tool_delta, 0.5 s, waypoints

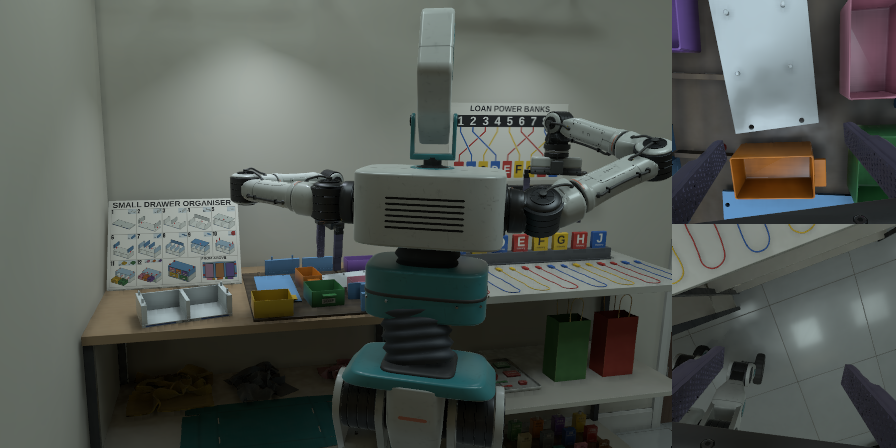R 605 278 1599, 0 100 0, 96 0 -26, 128. L -20 460 1802, -2 100 7, 39 8 -92, 128. Base. Camera 1416, 0 19 98, 100 -1 0

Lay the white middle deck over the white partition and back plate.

R500500500 L607491516503501502500 B500500500
